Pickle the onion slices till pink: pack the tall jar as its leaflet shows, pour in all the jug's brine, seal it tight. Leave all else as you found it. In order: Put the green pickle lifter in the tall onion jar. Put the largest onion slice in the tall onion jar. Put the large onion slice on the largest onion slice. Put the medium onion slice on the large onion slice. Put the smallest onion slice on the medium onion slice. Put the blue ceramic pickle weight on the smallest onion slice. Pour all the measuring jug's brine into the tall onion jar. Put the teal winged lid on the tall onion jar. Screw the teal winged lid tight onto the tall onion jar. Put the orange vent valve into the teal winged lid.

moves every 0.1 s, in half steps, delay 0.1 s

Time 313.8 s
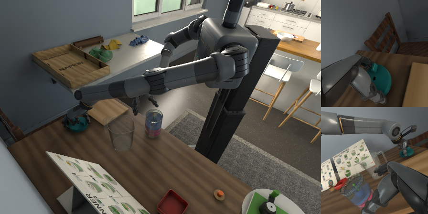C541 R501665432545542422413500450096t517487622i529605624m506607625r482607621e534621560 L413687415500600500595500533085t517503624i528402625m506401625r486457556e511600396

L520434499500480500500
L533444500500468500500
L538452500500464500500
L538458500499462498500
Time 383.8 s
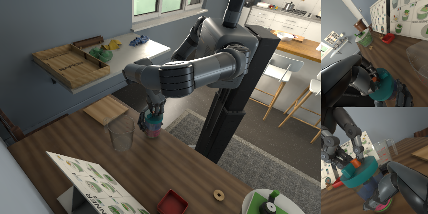C541 R510677413543543420412500453080t516497624i528593625m506594625r483592621e548642542 L511653411502600502430500572011t517470623i524443624m506441625r486457556e522573358

Rt501528502i498478500m500490500r501495500 Lt502486496i499506498m500507496
Rt500509502i499493501m500496500r500498500 Lt500495499i500502499m500503499
Rt500499500i500501500m500501500r500501500 Lt500501500i500499500m500499500
Ri500501500m500501500r500501500 Lt500501500i500499500m500499500
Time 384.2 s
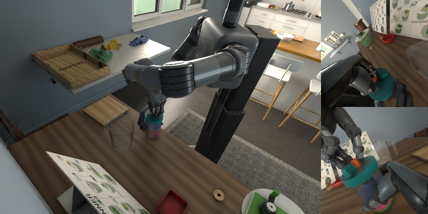C541 R510677413543543420412500453082t516496624i528593625m506594625r483592621e548642543 L511653411502600502431500572012t517470623i524442624m506441624r486457556e522573358

Rt500501500i500501500m500502500r500502500 Lt500502500i500498500m500498500
Rt500501500i500501500m500502500r500502500 Lt500502500i500498500m500498500
Rt500496499i501506500m500507500r499507500 Lt500505500i501493500m500493500r500501502
Rt500494499i501511499m500510500r499512500 Lt500510500i501487500m500487500r500501505
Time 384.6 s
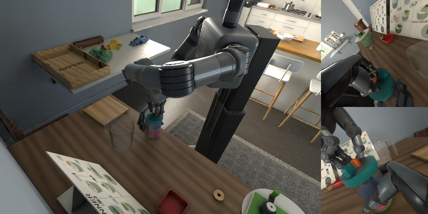C541 R510677413543543421412500453086t516494624i528596625m506597625r483595621e548642543 L511653411502600502430500572016t517472623i525440624m506439625r486457556e522573358

Rt501493498 Li501487500m500488500r500501505
Rt501497499i500503499 Lt500505500r500501505
Rr500502500 Lr500501505
Lr500501505
